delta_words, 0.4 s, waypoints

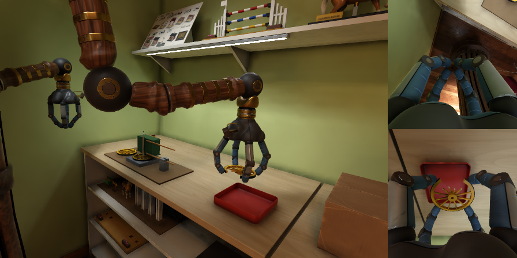R 172 264 672, -1 100 0, -5 0 100, 104, tips 0 -61 178, 62 0 178, 0 62 178, -62 0 178. L -633 211 1025, 0 100 0, 90 0 44, 16, tips 0 19 178, 18 1 177, 0 -17 177, -18 1 177. Base. Camera 1185, 1 19 98, 100 -5 0

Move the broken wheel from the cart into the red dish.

R right 13 down 59 near 11 cw 2 close 15t500518496i474500493m500473493r527500493 L right 0 cw 1 close 14t500491496i488500494m500512493r512501493 B500500500
